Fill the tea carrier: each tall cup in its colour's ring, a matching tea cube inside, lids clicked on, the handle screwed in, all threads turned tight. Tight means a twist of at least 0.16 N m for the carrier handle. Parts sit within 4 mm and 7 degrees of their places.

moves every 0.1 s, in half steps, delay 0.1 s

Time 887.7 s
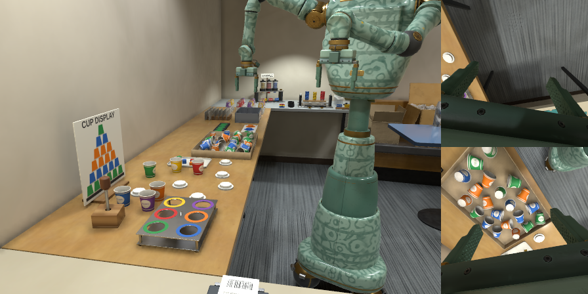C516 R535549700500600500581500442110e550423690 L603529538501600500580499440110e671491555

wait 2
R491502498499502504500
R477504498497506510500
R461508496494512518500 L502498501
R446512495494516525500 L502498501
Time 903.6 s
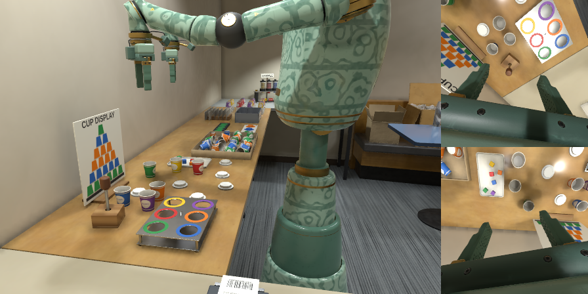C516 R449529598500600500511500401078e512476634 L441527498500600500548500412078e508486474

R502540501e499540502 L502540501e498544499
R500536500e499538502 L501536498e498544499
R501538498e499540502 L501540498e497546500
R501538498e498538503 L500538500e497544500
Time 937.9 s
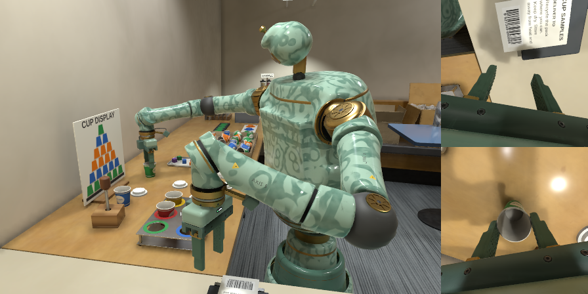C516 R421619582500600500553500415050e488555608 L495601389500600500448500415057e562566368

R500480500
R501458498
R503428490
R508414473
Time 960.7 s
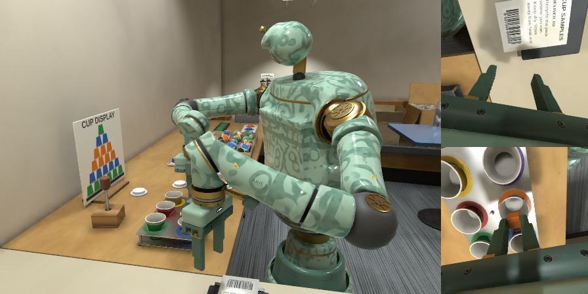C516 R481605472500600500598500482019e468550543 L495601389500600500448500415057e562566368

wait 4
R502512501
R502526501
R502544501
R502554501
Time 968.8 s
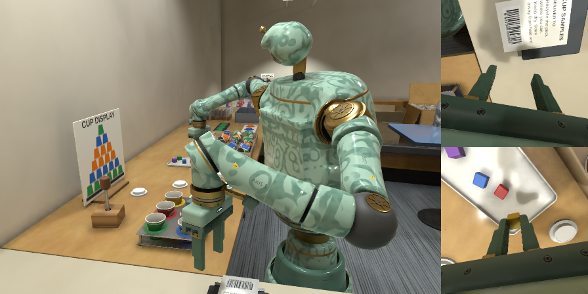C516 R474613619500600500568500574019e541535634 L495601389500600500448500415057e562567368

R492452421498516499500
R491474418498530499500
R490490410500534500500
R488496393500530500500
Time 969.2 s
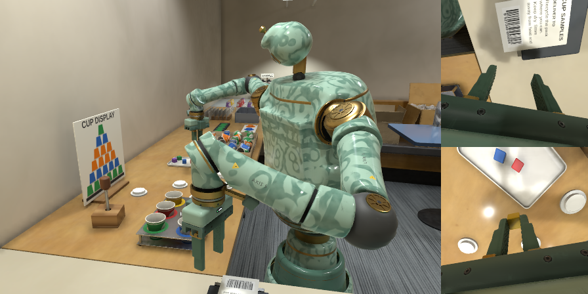C516 R473602604500600500576500565019e537533633 L495601389500600500448500415057e562567368

R487498388498528499500
R489500389497528500500
R489500389497526500500
R488500386499526502500
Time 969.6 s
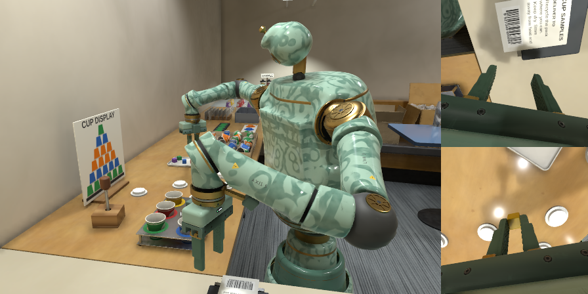C516 R470601581500600500588499548019e522539631 L495601389500600500448500415057e562567368

R488500386500526500500e402548454
R488500386500528500500
R489498389498528499500
R489498389497528500500
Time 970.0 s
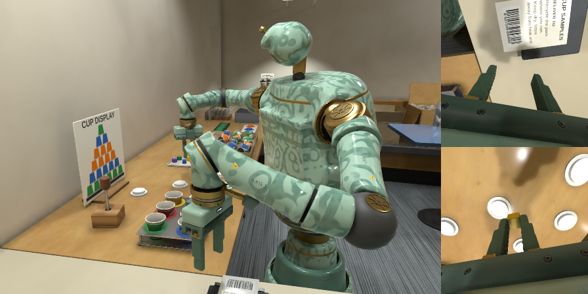C516 R467602558500600501595500531019e501549621 L495601389500600500448500415057e562566368

R487498388497526500500
R488498386500526500500
R490500387500526500500
R490500390499528502500
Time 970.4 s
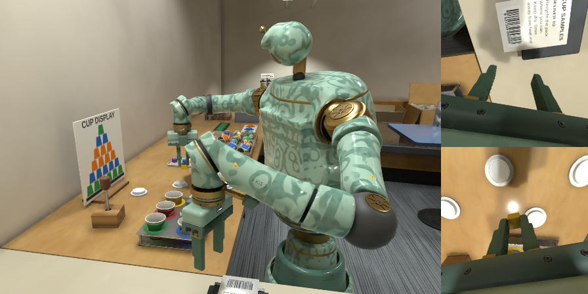C516 R465601534501600501599499513019e483554603 L495601389500600500448500415057e562566368

R489500394497530500500
R489500399497532500500
R490502407497526500500
R493506417499520502500
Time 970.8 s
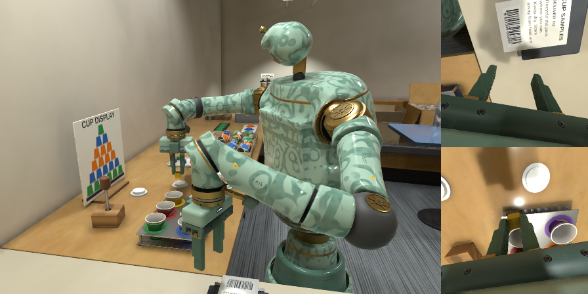C516 R462602512500600501600500491019e472553583 L495601389500600500448500415057e562566368

R495512436
R496516455498506499500
R497512478498502499500
hold
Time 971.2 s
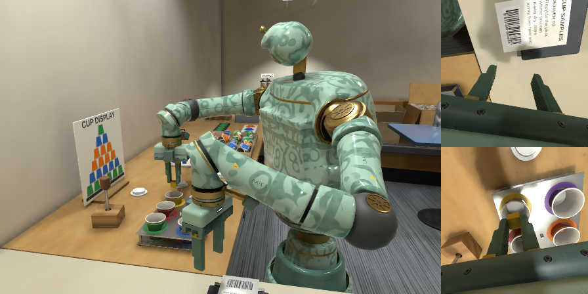C516 R461604497500600501598500482019e468554569 L495601389500600500448500415057e562566368

hold
hold
hold
R502512501
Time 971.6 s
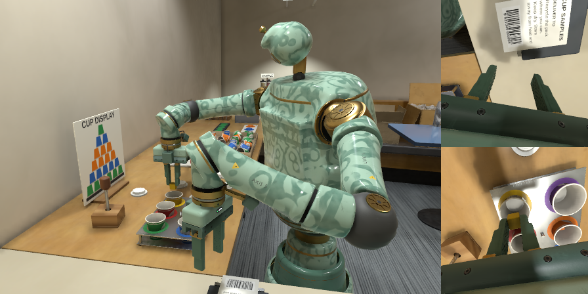C516 R461605497500600500598500482019e468554568 L495601389500600500448500415057e562567368

R504526501e506526502
R503544500
R502552501
R502548501
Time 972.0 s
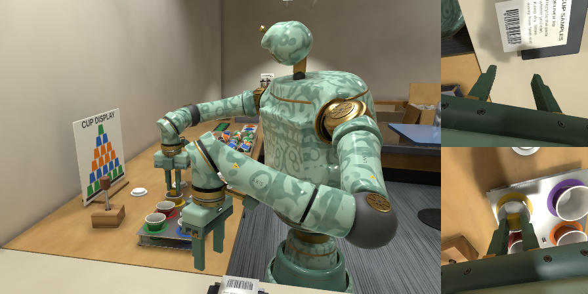C516 R461611497501600500598500482019e469559568 L495601389500600500448500415057e562566369

R500536500
R500520500
R502508501499500502510
R503502500499500502503
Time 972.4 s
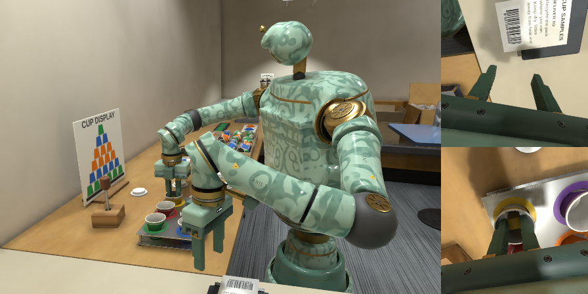C516 R461618497500600500598500482019e470564568 L495601389500600500448500415057e562566369

R502500501500500500500
R500500500
R500498500
hold
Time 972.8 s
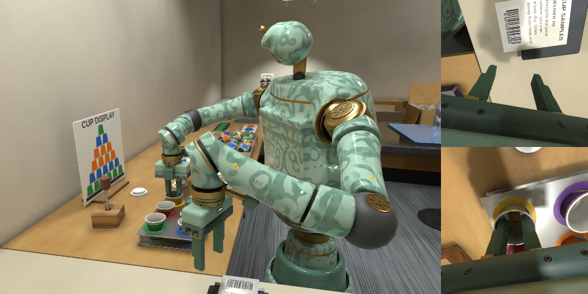C516 R461618497500600500598500482022e470564568 L495601389500600500448500415057e562566369

hold
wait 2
R502480501
R501458506
R500440527
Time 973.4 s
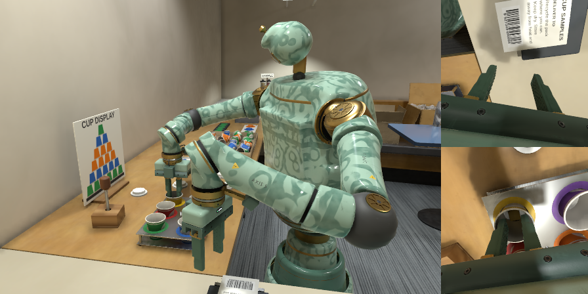C516 R461616497500600500598500482022e470563568 L495601389500600500448500415057e562566369

R498438553500502500500
R497456568500510500500
R498476573500520500511
R497490578500530500500
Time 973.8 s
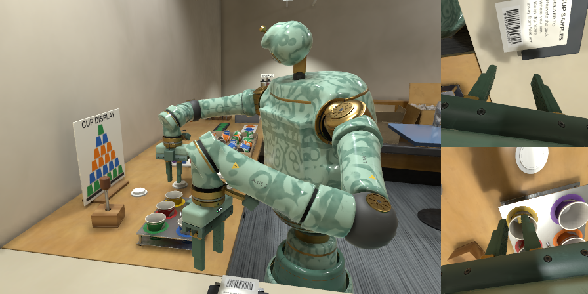C516 R460605507500600500597500477022e470555577 L495601389500600500448500415057e562566369

R495496586501536498500
R495498599501536498500e541496586
R495500609501534498500
R495500614500532500500
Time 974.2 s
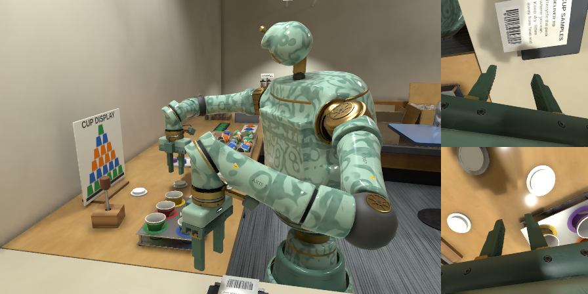C516 R460605526500600500589500454033e477553594 L495601389500600500448500415057e562567368

R495498616500532500500
R496500615501532498500
R495500616501534498500
R495500616502534501500
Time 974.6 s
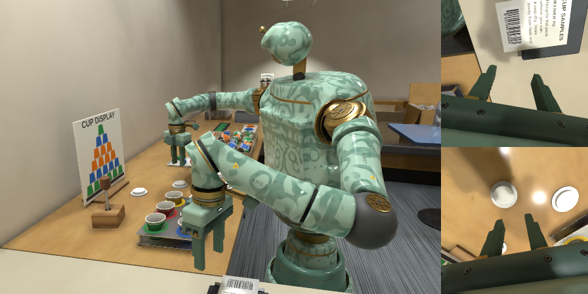C516 R458605550500600499576499435033e491550612 L495601389500600500448500415057e562567368

R495500614502532501500
R493498615500532500500
R493500615501532498500
R495500616503532500500
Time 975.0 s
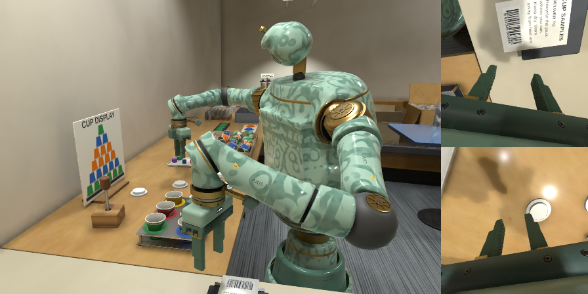C516 R457605574500600499558499418033e506546624 L495601389500600500448500415057e562567368

R496498615502532501500
R496498615500534500500
R496498612500534500500
R496502595500534500500
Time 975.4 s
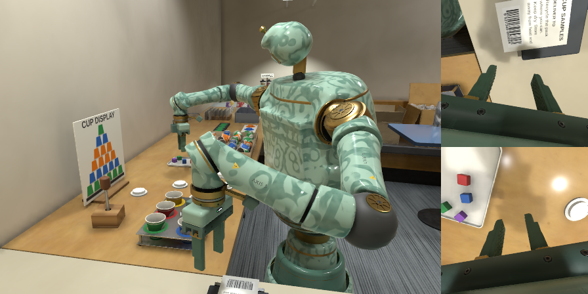C516 R456605598500600499537499407033e519542630 L495601389500600500448500415057e562567368

R496504582502536501500
R496510579503528500500
R497518578503518500500
R499526562
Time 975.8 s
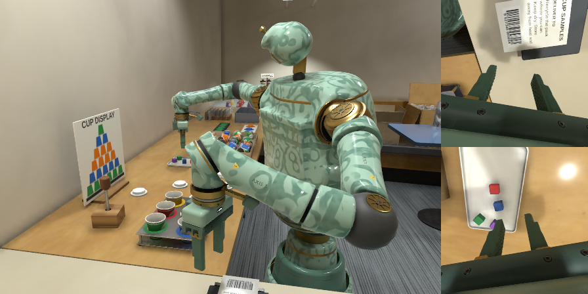C516 R455606616501600500516500401033e524540631 L495601389500600500448500415057e562567368

R500530537
R501522516
hold
hold
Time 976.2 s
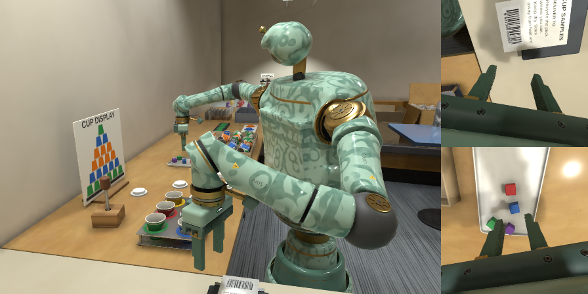C516 R455611623500600500513500401033e524540631 L495601389500600500448500415057e562567368

hold
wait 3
R500512500
R500528500
R500548500500502500500
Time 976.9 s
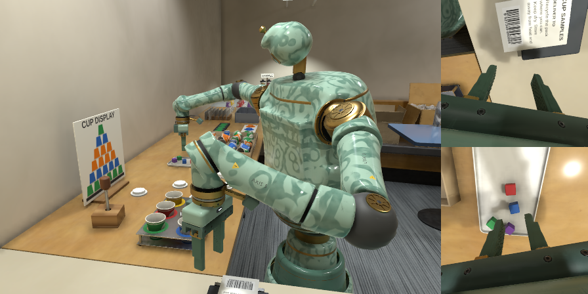C516 R455612623500600500513500401033e524540631 L495601389500600500448500415057e562567368

R502558501
R502554501
R502540501499500502500
R500520500
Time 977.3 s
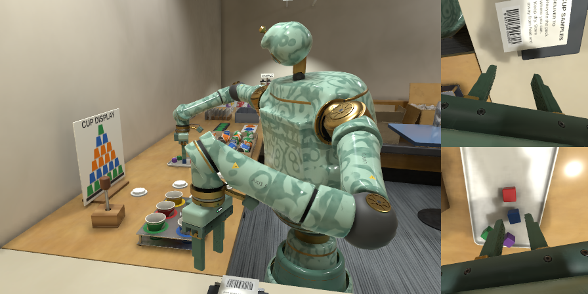C516 R455623623501600500513500401033e521542631 L495601389500600500448500415057e562567368

R500508500
hold
hold
R501500498500500500483
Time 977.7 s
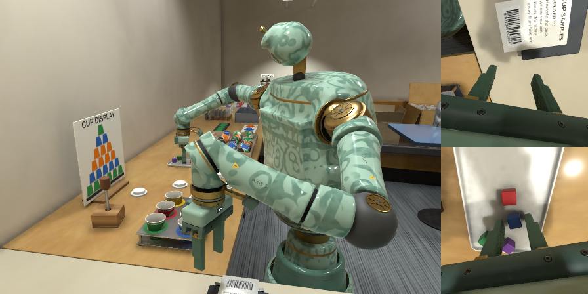C516 R454626623500600500513500401033e520542630 L495601389500600500448500415057e562567368

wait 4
R502498501500500500496
hold
hold
R500500500
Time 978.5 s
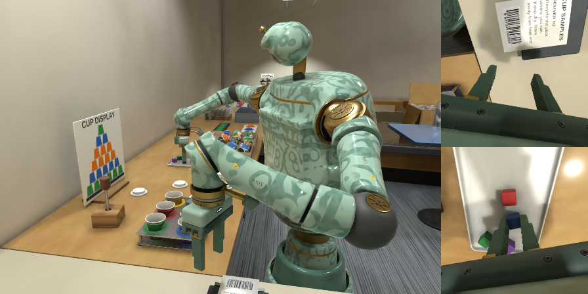C516 R455626623500600500513500401019e521542630 L495601389500600500448500415057e562567368

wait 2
R500480500
R501456498
R503430490e521492508
R504412475
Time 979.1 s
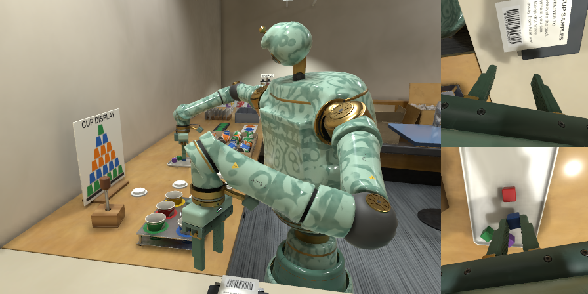C516 R455620623500600500513500401019e522541631 L495601389500600500448500415057e562567368

R507412450
R513426430500498497500
R513452420500484497500
R511474416498470499500
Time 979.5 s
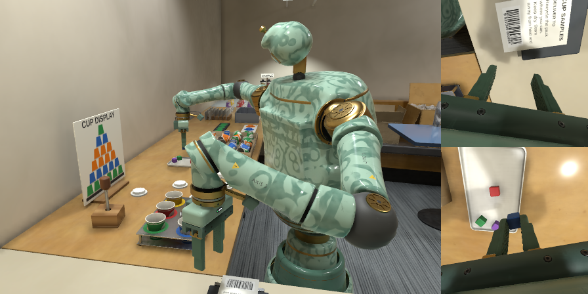C516 R456604612500600500514500401019e525539632 L495601389500600500448500415057e562566368

R513490407500468500500
R515496394500472500500
R515498386498476499500
R515498386498476499500
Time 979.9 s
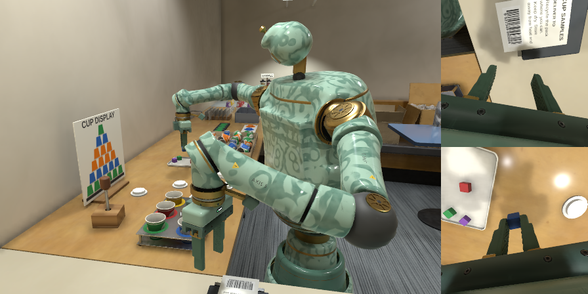C516 R459601591500600501535501406019e521541630 L495601389500600500448500415057e562566368

R517500388498476499500
R517500388499476502500
R515500386497476500500e430520463
R515498386498476499500
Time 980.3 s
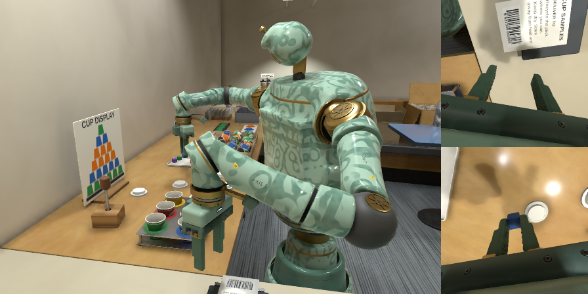C516 R462602568500600500551500414019e509545626 L495601389500600500448500415057e562566368

R517498388500476500500
R517500388500476500500
R516500389498476499500
R517498388498478499500
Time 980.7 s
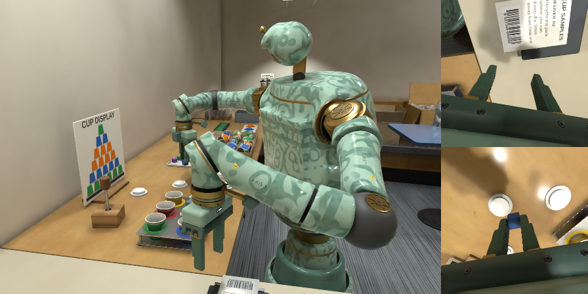C516 R465601544500600500565500424019e493549614 L495601389500600500448500415057e562566368

R516498389497478500500
R517498388499476502500
R517498388499476502500
R517498388498476499500
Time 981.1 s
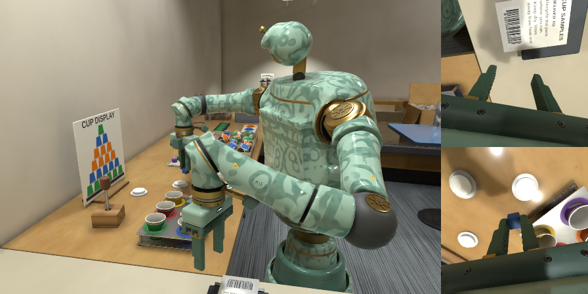C516 R469601521500600501577500436019e478552595 L495601389500600500448500415057e562566368

R516498389498476499500
R516500389497476500500e470510390
R517500388497476500500e479512389
R517498388497476500500e487512388
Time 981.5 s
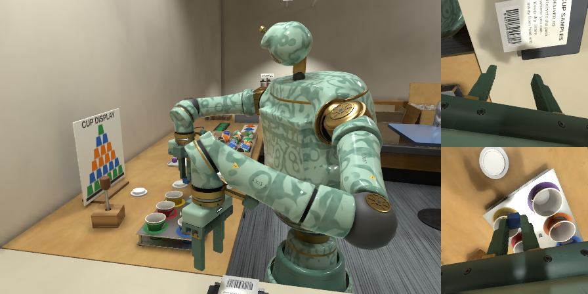C516 R472601498500600500587500451019e469553572 L495601389500600500448500415057e562566368

R516498389499476502500e496508389
R516498389499476502500e505508391
R514500398497474500500e511510398
R513500402498470499500e519512404
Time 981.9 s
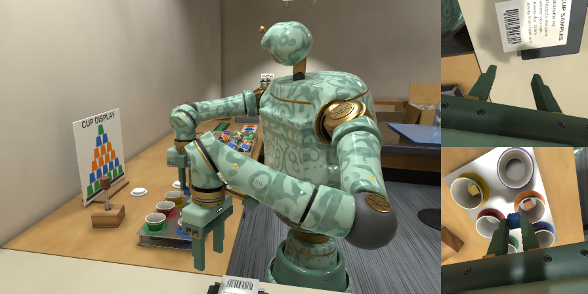C516 R475601475500600501594500467019e467554549 L495601389500600500448500415057e562566368

R513504410498476499500
R513506417499484502500
R508514436499492502500
R504516455
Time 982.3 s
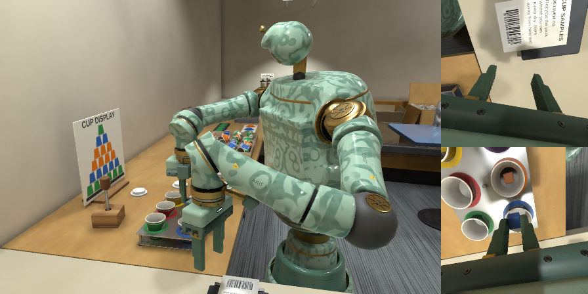C516 R478602456500600501598500481019e472556529 L495601389500600500448500415057e562566369

R500512477
R499504494497500500500
R500500500
hold
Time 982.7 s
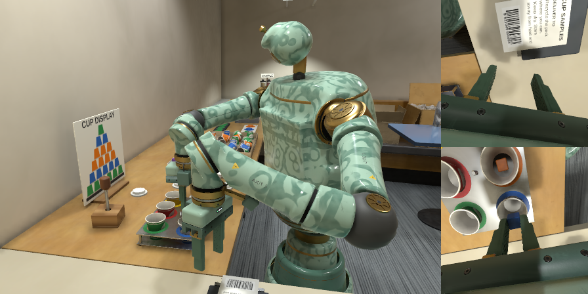C516 R478604452500600500598500482019e475557523 L495601389500600500448500415057e562566369

hold
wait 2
R498510503
R496526502
R496544502
